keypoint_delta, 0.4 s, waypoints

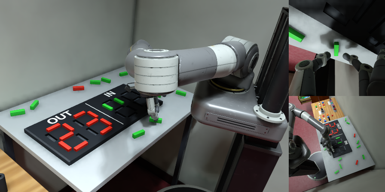R 118 588 942, 34 94 0, 14 -5 99, 36, tips 0 -31 176, 30 124 158, 0 29 178, -30 124 157. Camera 1439, 5 48 88, 99 -11 0

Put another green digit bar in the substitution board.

R500520500503500517499500486t500508500i500501499m500491500r500500500
